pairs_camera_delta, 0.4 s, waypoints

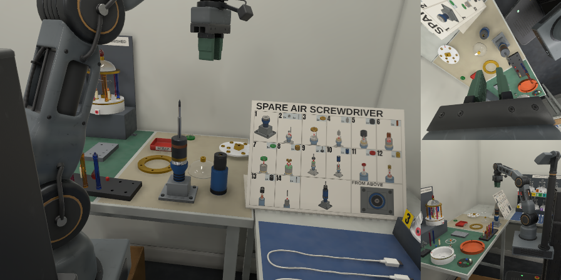R 0 -210 700, -4 93 36, -56 28 -78, 23. Base. Camera 447, 5 -93 -36

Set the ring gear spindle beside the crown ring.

position x=-50 y=-11 z=-17 rotation rx=+0.0 ry=-1.4 rz=-0.1 | base forward=+0 left=+0 turn_left=+0.0
